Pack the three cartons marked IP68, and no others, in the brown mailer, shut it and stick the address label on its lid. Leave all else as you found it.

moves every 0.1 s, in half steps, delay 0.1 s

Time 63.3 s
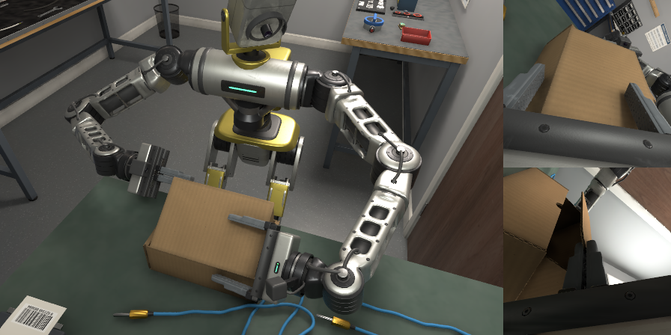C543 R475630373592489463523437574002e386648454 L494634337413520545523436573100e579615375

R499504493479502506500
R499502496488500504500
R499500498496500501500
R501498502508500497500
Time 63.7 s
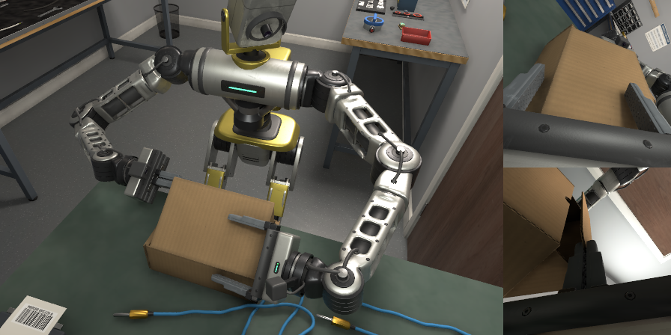C543 R475631372593488464526451583002e389651453 L494634337413520545523436573100e579615375

R501496504516502495500
R503494508524502491500
R503492510530500489500
R502492509533500490500
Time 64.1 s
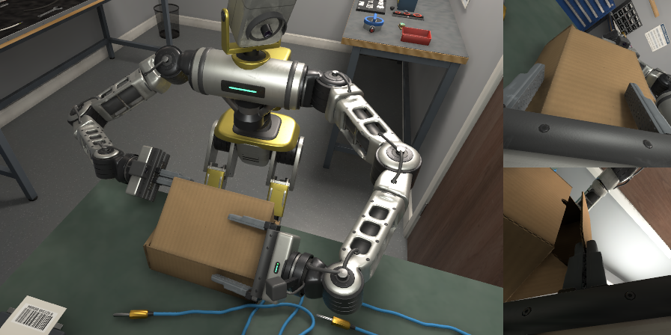C543 R475630373592489462525441577002e387649454 L494634337413520545523436573100e579615375

R502490509533500490500
R502490509533500490500
R503490508533500490500
R503488508533500490500
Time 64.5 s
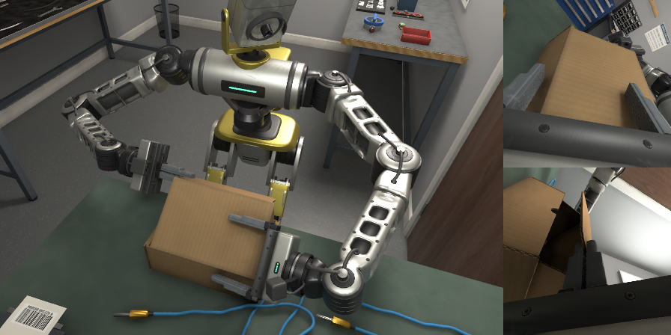C543 R476628375591492460518420557002e383642455 L494634338413520545523436573100e579615375

R503488508531500491500
R502490506527500492500
R501492504519500492532
hold
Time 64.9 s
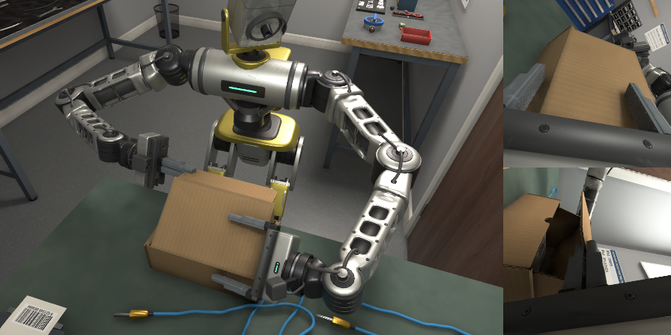C543 R477626376591495458513409540002e382637455 L494634338413520545523436573100e579615375

R500500500502500499500
R500500500
R497500502500500500505
R479500512
